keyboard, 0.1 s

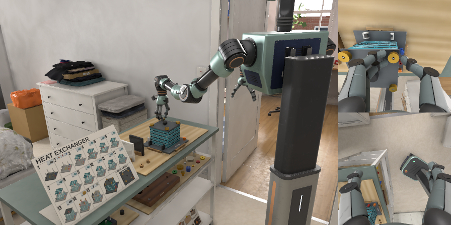R 491 533 1764, 1 100 -1, 79 -1 -61, 126, tips 0 -80 143, 12 78 144, -12 79 144. L -55 598 1600, 0 100 -1, 61 0 80, 29, tips 0 22 144, 12 -26 147, -12 -22 146. Base. Camera 759, -1 33 94, 100 3 0

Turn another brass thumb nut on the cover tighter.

L> w1 q10 z2 thumb 0 1 0
